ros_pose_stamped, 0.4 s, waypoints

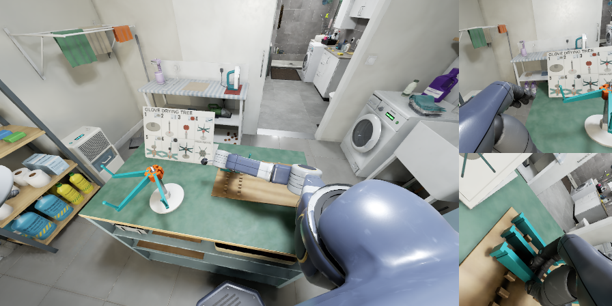R 561 -334 895, -12 -22 -97, 78 -63 4, 4, tips 15 38 124, 23 57 125, 6 57 125, -10 40 61, -21 39 55. L 515 350 1169, 15 -58 -80, -92 21 -32, 96, tips 15 12 123, 21 -106 124, 4 -106 125, -13 -107 122, -28 -104 102. Base. Camera 106 -41 1532, 63 -36 -69, -50 -87 0
right_pose: {position: {x: 0.5611, y: -0.3336, z: 0.8947}, orientation: {x: 0.897, y: 0.424, z: -0.102, w: 0.073}}
right_gripper: {position: 0.0044}
right_thumb: {thumb_x: 0.0150, thumb_y: 0.0376, thumb_z: 0.1240}
right_index: {index_x: 0.0234, index_y: 0.0568, index_z: 0.1253}
right_middle: {middle_x: 0.0062, middle_y: 0.0572, middle_z: 0.1248}
right_ring: {ring_x: -0.0095, ring_y: 0.0401, ring_z: 0.0607}
right_little: {little_x: -0.0209, little_y: 0.0393, little_z: 0.0551}
left_pose: {position: {x: 0.5155, y: 0.3499, z: 1.1686}, orientation: {x: 0.554, y: -0.770, z: 0.294, w: 0.116}}
left_gripper: {position: 0.0960}
left_thumb: {thumb_x: 0.0150, thumb_y: 0.0120, thumb_z: 0.1231}
left_index: {index_x: 0.0211, index_y: -0.1057, index_z: 0.1242}
left_middle: {middle_x: 0.0040, middle_y: -0.1063, middle_z: 0.1253}
left_ring: {ring_x: -0.0125, ring_y: -0.1069, ring_z: 0.1216}
left_little: {little_x: -0.0281, little_y: -0.1044, little_z: 0.1022}
base: {forward: 0.0000, left: 0.0000, turn_left: 0.000}

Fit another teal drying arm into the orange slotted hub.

right_pose: {position: {x: 0.5742, y: -0.2978, z: 0.9630}, orientation: {x: 0.843, y: 0.523, z: -0.096, w: 0.080}}
right_gripper: {position: 0.0000}
right_thumb: {thumb_x: 0.0181, thumb_y: 0.0617, thumb_z: 0.1134}
right_index: {index_x: 0.0210, index_y: 0.0445, index_z: 0.1206}
right_middle: {middle_x: 0.0056, middle_y: 0.0463, middle_z: 0.1199}
right_ring: {ring_x: -0.0095, ring_y: 0.0411, ring_z: 0.0571}
right_little: {little_x: -0.0210, little_y: 0.0403, little_z: 0.0526}
left_pose: {position: {x: 0.5153, y: 0.3504, z: 1.1685}, orientation: {x: 0.554, y: -0.770, z: 0.294, w: 0.115}}
base: {forward: -0.0001, left: -0.0003, turn_left: 0.000}
